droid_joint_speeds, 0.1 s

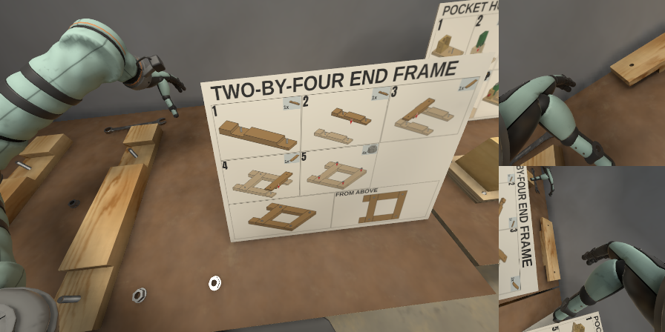R joints 108 81 -36 87 138 -106 16, 543 -270 360, 34 -2 -94, 54 82 18, 81, tips 13 -10 103, 18 89 104, 3 90 105. L joints 69 82 -31 106 97 -88 91, 603 299 117, 9 -30 -95, -95 -30 0, 81, tips 13 27 94, 18 -105 94, 4 -106 95. Torso joints 138. Base. Camera 220 12 375, 58 16 -80, 19 -98 -6

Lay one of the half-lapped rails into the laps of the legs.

[-0.01, 0.00, 0.00, 0.00, 0.00, 0.00, -0.01, 0.00, 0.000, 0.000, 0.000, 0.000, 0.000, 0.000, 0.000, 0.000, 0.000, 0.01, -0.01, -0.01, 0.00, 0.00, -0.01, 0.01, 0.00, 0.000, 0.000, 0.000, 0.000, 0.000, 0.000, 0.000, 0.000, 0.000, 0.000, 0.047, -0.114, -0.11]
